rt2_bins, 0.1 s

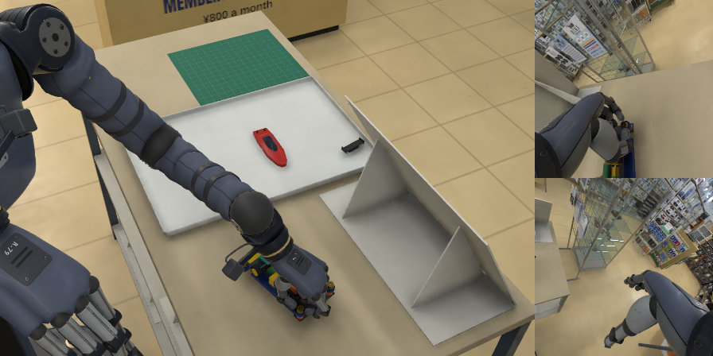R 472 -189 468, 0 0 -100, 100 0 0, 96, tips 15 -12 123, 21 106 124, 4 106 125, -13 107 122, -28 104 102. L 572 193 43, 1 0 -100, -100 3 -1, 7, tips 18 -31 107, 18 -63 108, 7 -43 74, -10 -40 66, -22 -39 59. Base. Camera 789 -417 1010, -30 65 -70, 91 42 0

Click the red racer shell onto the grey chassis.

0 128 128 128 128 128 128 0 128 128 128 128 128 128 128 128 128 128 128 128 128 128 128 128 129 131 128 128 128 236 128 128 128 128 128 128 128 128 128 128 128 128 128 128 128 128 128 128
